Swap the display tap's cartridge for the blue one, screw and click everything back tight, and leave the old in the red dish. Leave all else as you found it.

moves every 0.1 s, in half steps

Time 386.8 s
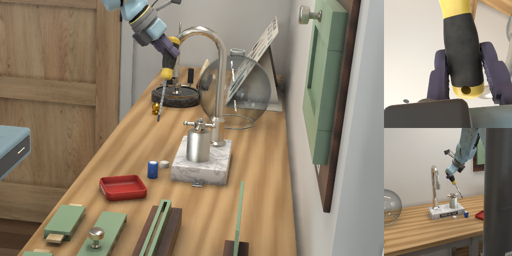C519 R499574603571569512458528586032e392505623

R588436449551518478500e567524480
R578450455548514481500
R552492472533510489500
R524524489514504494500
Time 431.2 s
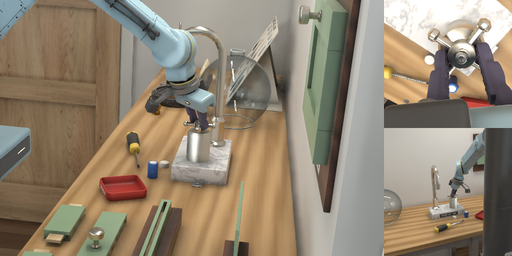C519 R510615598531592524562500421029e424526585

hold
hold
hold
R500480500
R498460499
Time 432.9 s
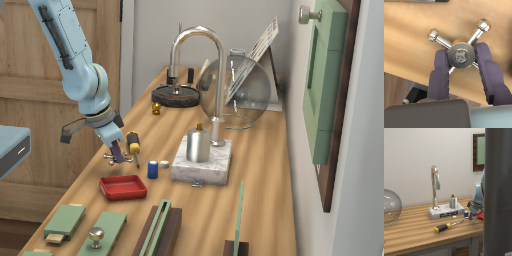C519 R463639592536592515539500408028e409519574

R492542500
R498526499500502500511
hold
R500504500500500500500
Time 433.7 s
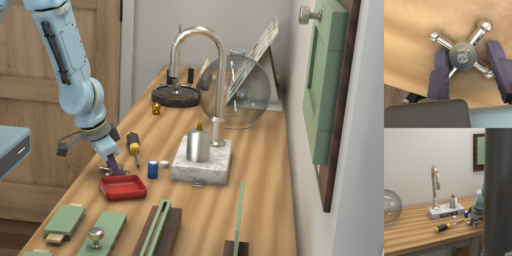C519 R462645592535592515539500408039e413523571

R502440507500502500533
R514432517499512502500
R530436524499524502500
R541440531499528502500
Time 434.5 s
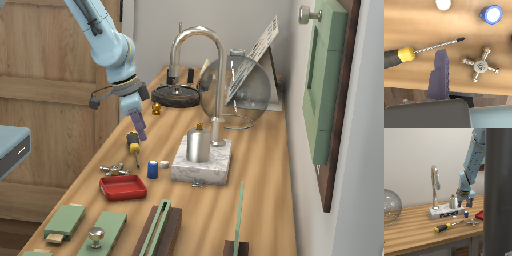C519 R481620601537593503507501400072e407511601

R602460520498528499500
R591468517499522498500
R565476511501516498500
R534488504500510500500
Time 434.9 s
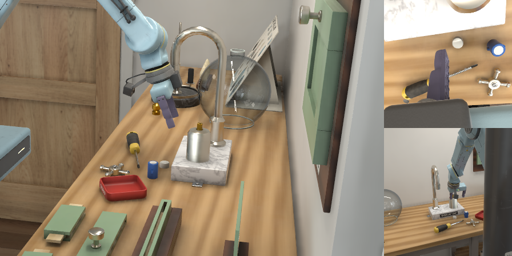C519 R497614605538592497492500400072e414515612

hold
hold
hold
R500500500
hold
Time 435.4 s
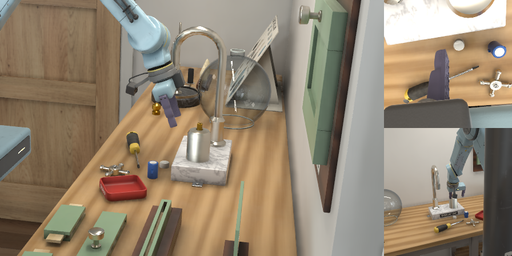C519 R499613605538592496491500400072e415516613

R515504498
R543514494
R565524492
R569532492
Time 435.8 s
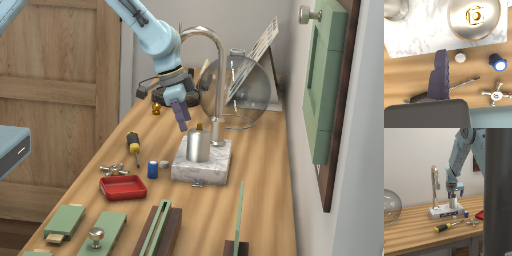C519 R507616604538592496491500400072e422520612

R554536495
R528542498501500498500
R507536496
R500522494
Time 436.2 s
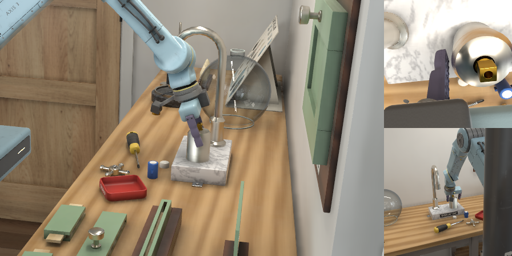C519 R515624603538592497491500400072e430528611

hold
R498502499
hold
R501500498500500500477
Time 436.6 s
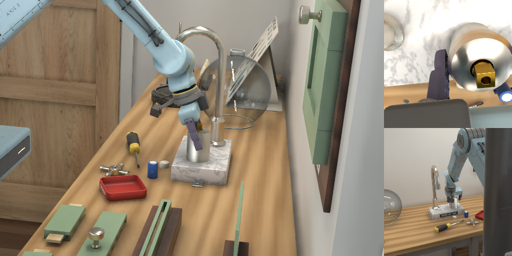C519 R514626602539592497491500400072e430528611

hold
R500500500
hold
hold
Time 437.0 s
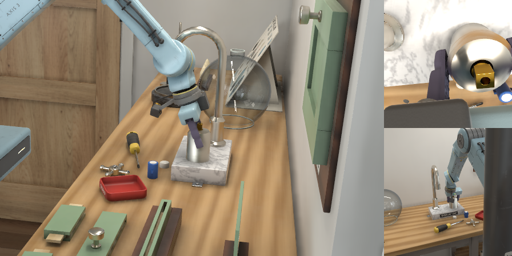C519 R514626602539592496491500400057e431528611

hold
hold
R500500500500500500490
hold
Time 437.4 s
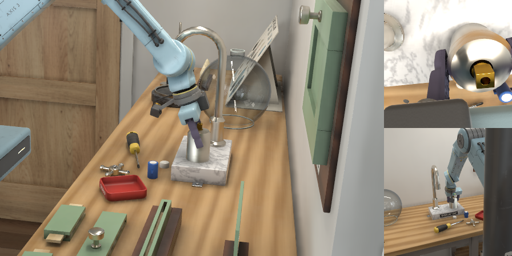C519 R514626602538592497491500400056e431528611

hold
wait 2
R500470500
R500438500
R498418499
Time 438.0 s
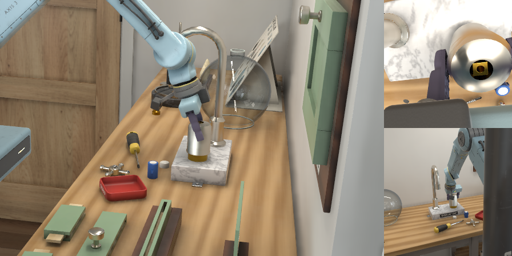C519 R514619602539592497491500400056e428525611

R501412498
R502410492
R507418477500504500500
R520446439500510500500
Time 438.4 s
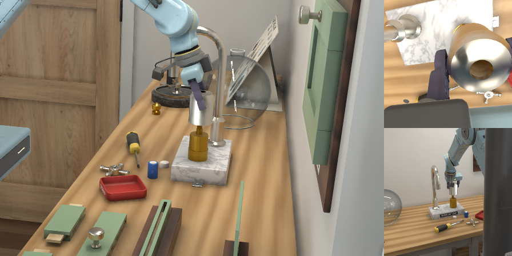C519 R515600600538592496489500401056e421520610

R533476405500514500500
R534522393500514500500
R531562405500514500500
R526590420500512500500
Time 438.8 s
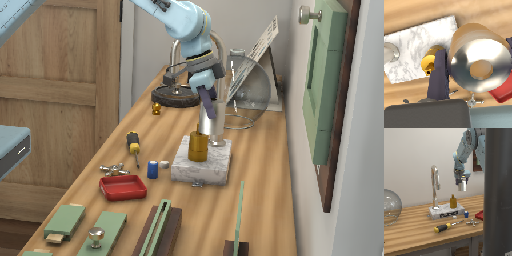C519 R522603579537592492479500402056e429526602

R523602432500510500500
R517602443500510500500
R514598452498508499500
R509582471499504498500
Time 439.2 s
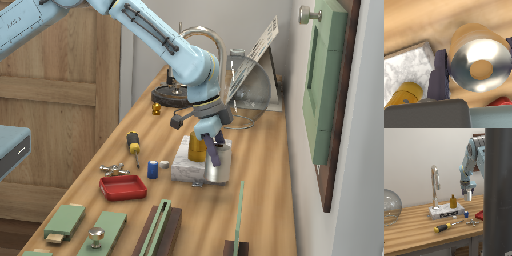C519 R526625566537592490473500404056e439539594

R504566487
R501542498
R500524500500500500512
R500508500
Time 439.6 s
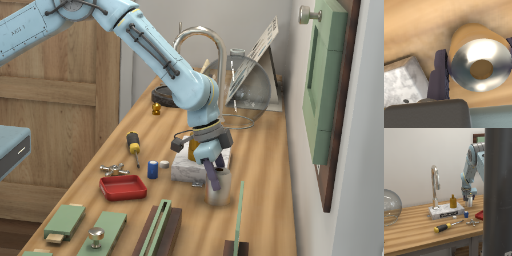C519 R527635564537592489472500404060e442544592

hold
hold
hold
hold
R499466502
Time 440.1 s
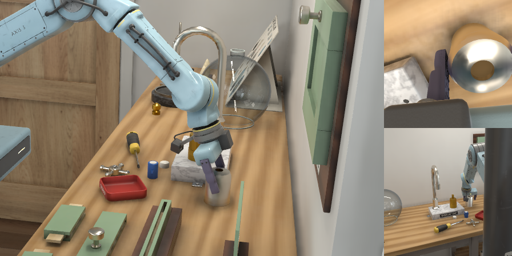C519 R527636564537592489472500404068e442544592

R501432511499500502493
R504418541502500507500
R510428576504500514500
R510442605504500520500
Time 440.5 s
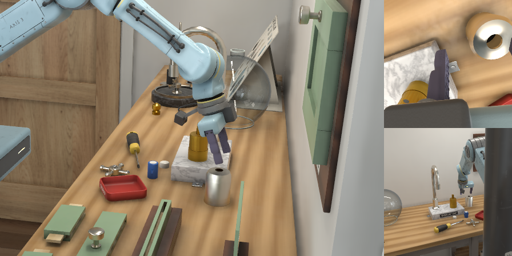C519 R528620573532594491472500404061e439539599

R499460621507502525500
R467476617509500532500
R431486603510500534500
R418494569510500530500
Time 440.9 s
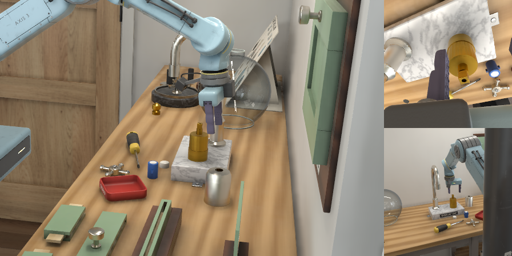C519 R521614598511599497471500404061e438537611

R430500539508500523500
R460502515504500514500
R484502506
hold
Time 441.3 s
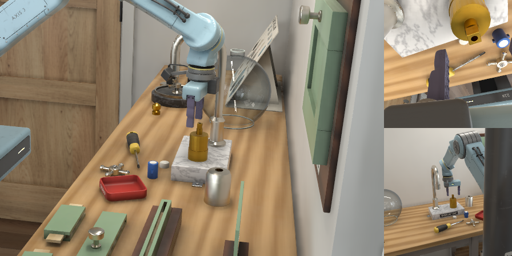C519 R511614603500600500471500404061e435533613

hold
R510520495
R517540491
R517546493
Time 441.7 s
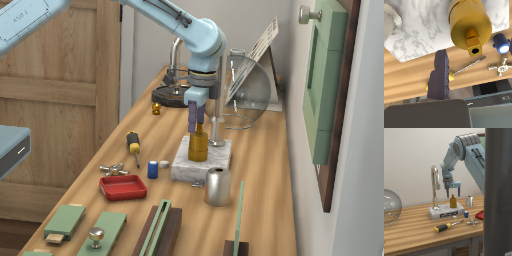C519 R513618602500600500471500404061e438536612

R510542495
R503540497
R501538498
R499524498
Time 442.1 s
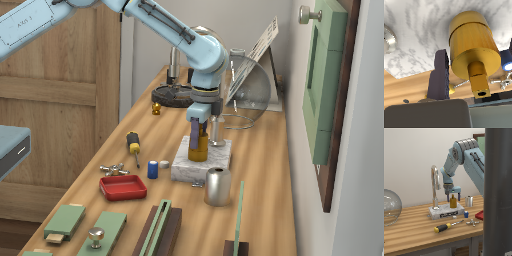C519 R514627601500600500471500404061e441540612

R497512495
hold
R501500498
R501500498500500500476
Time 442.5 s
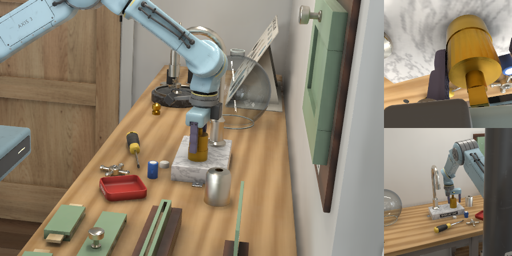C519 R514628601500600500471500404061e441540611

hold
hold
hold
hold
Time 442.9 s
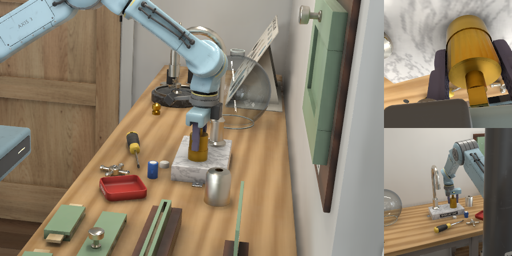C519 R514628601500600500471500404044e441541611

hold
hold
R500500500500500500490
hold
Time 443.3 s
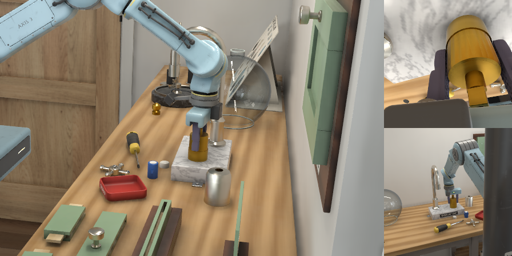C519 R514628601500600500471500404044e441541611

hold
hold
hold
R492500500500456500500
R483500501500412500500
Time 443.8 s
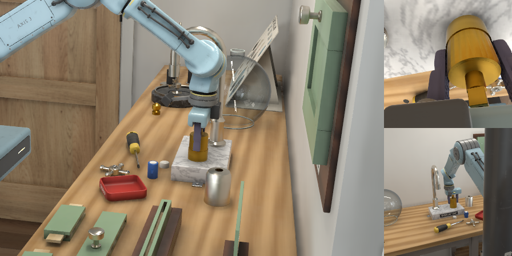C519 R513628601500600500493500400044e441540610

R480500498500394500500
R481498494500394500500
R482498490500396500500
R485498487500396500500
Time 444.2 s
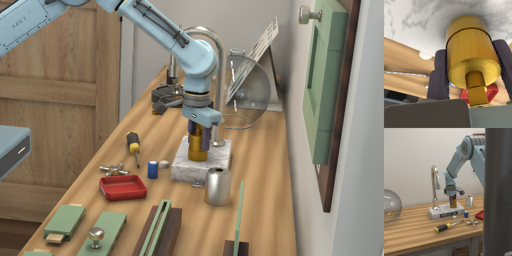C519 R508628599500600500566500425044e438537602

R488498484502396501500
R491498483502396501500
R495498482502396501500
R498498480502396501500
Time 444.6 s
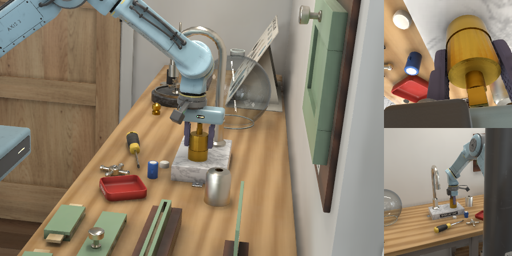C519 R507628596500600499600500495044e436536593

R504498480502396501500
R506498481502396501500
R510498482502396501500
R513498485502404501500
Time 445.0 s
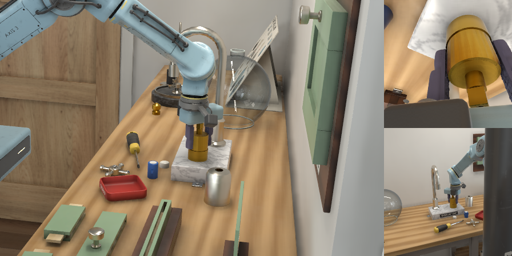C519 R508629592500600500574500567044e436538585

R509498492502442501500
R503498497500480500500
hold
R500498500
